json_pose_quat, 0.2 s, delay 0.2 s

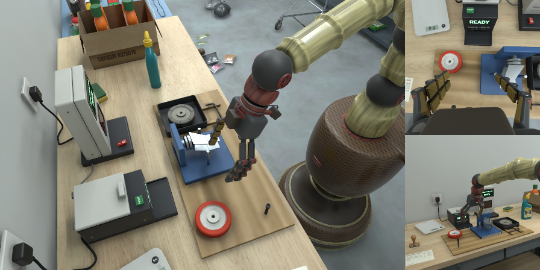R 717 118 143, 38 2 -92, 6 -100 0, 116. Camera 890 508 754, -19 -61 -77, -94 33 -3
{"arm": {"position": [0.717, 0.118, 0.143], "rotation": [0.005, -0.980, -0.032, -0.196], "gripper": 0.116}}

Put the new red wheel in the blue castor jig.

{"arm": {"position": [0.746, 0.199, 0.101], "rotation": [0.029, -0.969, -0.120, -0.212]}}
